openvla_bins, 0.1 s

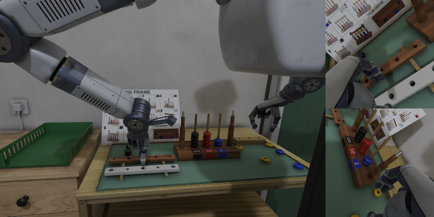R 409 75 714, -1 97 25, -76 -17 62, 45, tips 15 17 124, 24 77 125, 6 77 125, -10 40 66, -21 39 59. L -72 179 643, -2 97 25, 12 25 -96, 46, tips 15 -16 124, 24 -77 125, 7 -77 125, -10 -40 66, -22 -39 60. Base. Camera 411, 2 -97 -25

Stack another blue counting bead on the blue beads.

143 140 126 127 130 130 120 128 128 128 128 128 128 128 128 128 128 128 128 128 128 128 128 128 128 128 128 128 122 128 128 128 128 128 128 128 128 128 128 128 128 128 128 128 128 128 128
